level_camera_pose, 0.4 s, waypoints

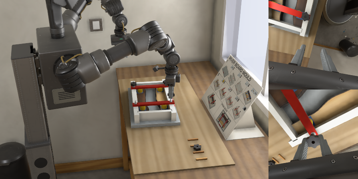R 158 890 1682, 0 100 0, 21 0 98, 30. L -98 768 1940, 0 100 0, -99 0 -12, 42. Base. Camera 1904, -2 45 89, 100 4 0
R540723670500600500521500598030 L475692735500600500401500488042 B500500500

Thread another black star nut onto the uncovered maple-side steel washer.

R540726670500600500521500598000 L476692735500600500401500488042
